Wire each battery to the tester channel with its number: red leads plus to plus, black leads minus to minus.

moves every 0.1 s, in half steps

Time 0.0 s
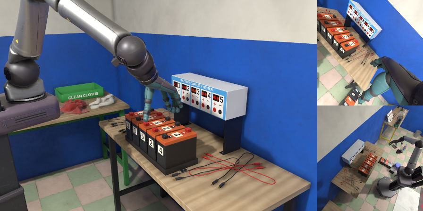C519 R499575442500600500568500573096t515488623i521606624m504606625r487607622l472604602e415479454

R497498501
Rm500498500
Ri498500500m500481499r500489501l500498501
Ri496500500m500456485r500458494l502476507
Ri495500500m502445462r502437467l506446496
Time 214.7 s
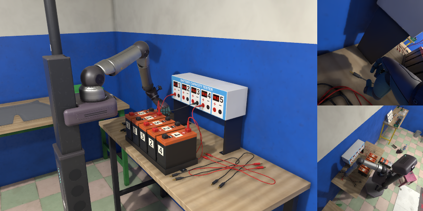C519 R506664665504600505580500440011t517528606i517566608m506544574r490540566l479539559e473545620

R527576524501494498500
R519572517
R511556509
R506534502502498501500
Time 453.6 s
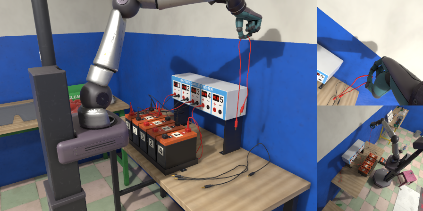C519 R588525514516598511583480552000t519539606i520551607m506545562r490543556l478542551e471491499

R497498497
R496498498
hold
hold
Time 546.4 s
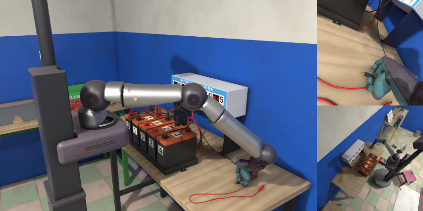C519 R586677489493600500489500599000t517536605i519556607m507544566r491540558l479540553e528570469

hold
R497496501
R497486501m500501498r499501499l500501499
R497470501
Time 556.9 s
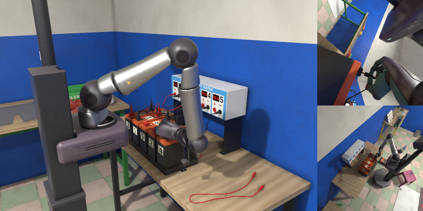C519 R505621522497511599402482499000t517536605i519556608m507545562r490543556l478542551e519531463

R498510499499502502500
R498520499500502504500
R498528499501502509500
R501532498502502512500
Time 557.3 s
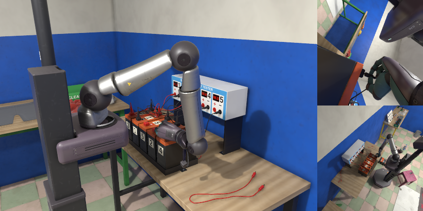C519 R505624522497510599402479500000t516537605i519556608m507545562r490543556l478542551e520534463

R501532498502502512500
R502530501501502509500
R502524501
Rt507521486i505478483
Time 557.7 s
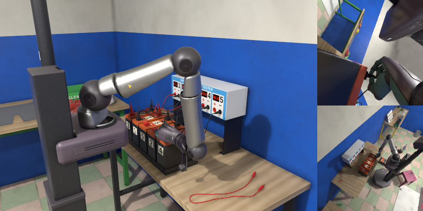C519 R505626522498509600403474500000t511538604i519556608m507545562r490543556l478542551e522538463

hold
hold
R504512502500500500500
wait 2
R500508500t508515491i504482488
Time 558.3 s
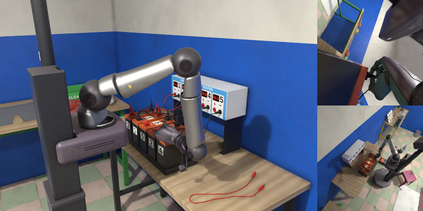C519 R504626522497510599404473500000t510538604i519556608m507545562r490543556l478542551e522539463

R496504498t503505498i501493497
R497500492t500499500i500501500
R497498486t500497500i500503500
R498494473t501495500i500504499
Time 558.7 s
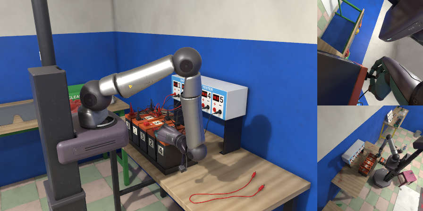C519 R504627521498510599403474500001t509536604i518559608m507545562r490543556l478542551e522539463

R497488462t500496500
R498484458t501498500i500503500m500500501r500499501l500500501
R497482460t504499501m500499505r500498504l500499503
R498486473t506499501m500499506l501497504
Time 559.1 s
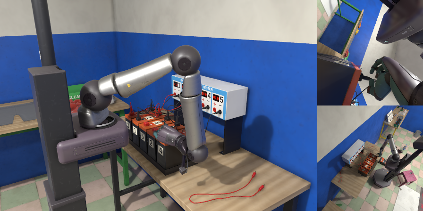C519 R505625515498510599403474500005t511533604i518562608m507545564r490542557l478541552e521537460

Rt506499502m500500506r500498506l501498505
R498496495i499500500m500500506r500499504l500499503
Rt502500501m500500505l500500502
Rm500499504r500500502l500500502
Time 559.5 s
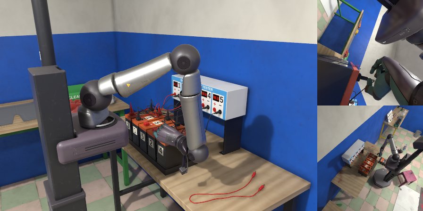C519 R505624513498510599403474500006t517532607i518562608m507544573r490540563l478539557e520536459

Rt501500500m500500502r500500502
R499498497t501497500i500504500r500500502
R505492489497506501500r500500502l500500502
R514482478493512501500
R530468465484524502500
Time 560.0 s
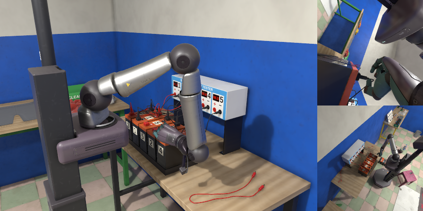C519 R505623512499510599403474501010t517529606i518565608m507544574r490540565l478539559e519535458

R544458458476534505500
R558454460470546509500
R571452465464556513500
R579456473462560519500
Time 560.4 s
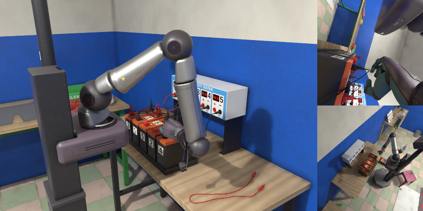C519 R515617506520526595408472527011t518529606i518566608m507544574r490540566l478539559e513523456

R580460480462564523500
R581468484464564528500
R582472487465566531500
R581478489468566534500
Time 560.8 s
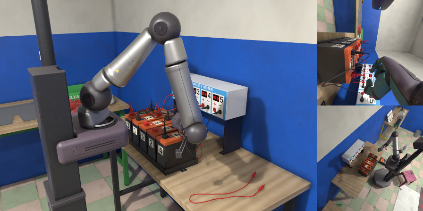C519 R527613503542545579424470557011t518529606i518566608m507544574r490540566l478539559e503510460

R580480490472566536500e447444534
R580486490475566537500e451452534
R581488489479566539500
R582492487481566540500
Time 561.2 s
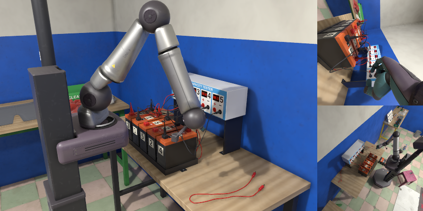C519 R542611500554568550459470586011t518529606i518566608m507544574r490540566l478539559e496502465

R582494487485566539500
R580498486487566540500
R580502486492566540500
R581506484495566542500
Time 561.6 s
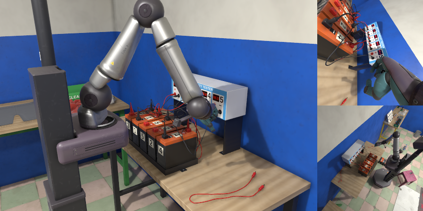C519 R555612497551583525498472596011t518529606i518566608m507544574r490540566l478539559e492499471

R579508483498566540500
R579512482501566539500
R578516481503566538500
R576520480507568535500
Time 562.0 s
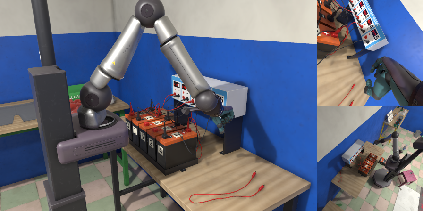C519 R567614494537593509537477590011t518529606i518566608m507544574r490540566l478539559e493499475

R574524479508568534500
R571528480510568533500
R569532481513568531500
R566536482514568528500
